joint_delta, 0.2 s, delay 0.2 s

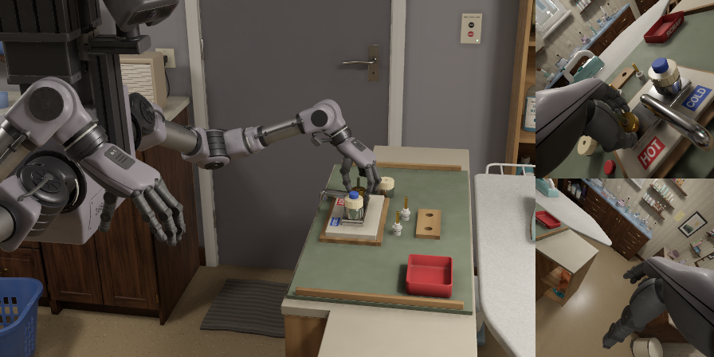R joints 50 96 120 -79 98 -150, 305 -370 416, 0 0 -100, 100 0 0, 96, tips 15 -12 123, 26 105 124, 5 106 125, -16 106 122, -40 102 103. L joints 22 53 87 65 -76 -19, 536 550 81, 0 0 -100, -95 30 0, 38, tips 15 -20 124, 23 -73 125, 5 -73 125, -11 -40 66, -27 -38 59. Torso joints 674. Base. Camera 728 -1313 927, -21 89 -40, 98 21 -4

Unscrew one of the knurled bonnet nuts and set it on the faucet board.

L499500500500500501480t501493499i500504500m500505500r500500500l500500500 B500500500
